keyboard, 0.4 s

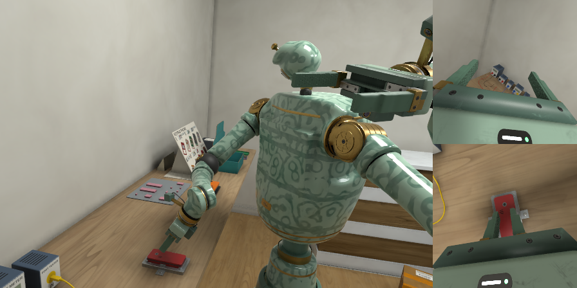R -124 540 812, -50 85 12, 24 0 97, 24. L 144 14 380, -94 7 -34, -34 -16 93, 110. Base. Camera 608, 2 24 97, 100 -6 0

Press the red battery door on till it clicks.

R> r14 z15
